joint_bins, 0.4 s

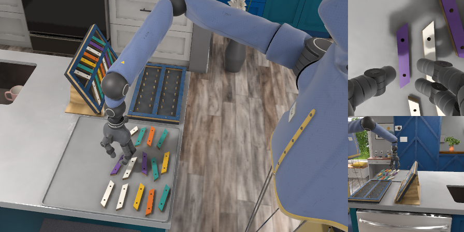R joints 98 27 -114 102 -70 3 3, 741 -99 997, -1 -1 -100, -94 33 1, 26, tips 0 -25 176, 15 23 178, -15 24 178. Torso joints 844. Base. Camera 483 885 2149, 4 -74 -67, -99 -11 6

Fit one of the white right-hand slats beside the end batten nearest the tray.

127 96 131 109 129 135 110 44 128 128 128 128 128 128 128 128 128 124 128 128 128
